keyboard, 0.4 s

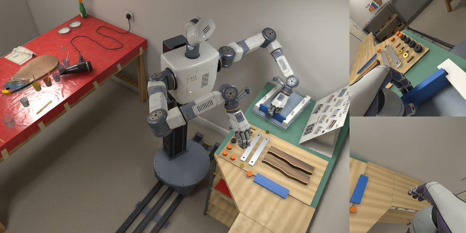R 302 1074 856, 0 100 0, 53 0 -85, 96, tips 15 -12 123, 21 106 124, 4 106 125, -13 107 122, -28 104 102. L 632 1392 1303, -3 100 -5, 70 5 71, 18, tips 15 -30 125, 23 -64 125, 6 -64 126, -10 -42 57, -22 -41 52. Base. Camera 2296, 1 74 67, 100 -1 0

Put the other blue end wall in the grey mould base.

L> a2 r61 s5 z3 thumb 0 -2 0 index 0 2 0 ring 0 0 4 little 1 1 4
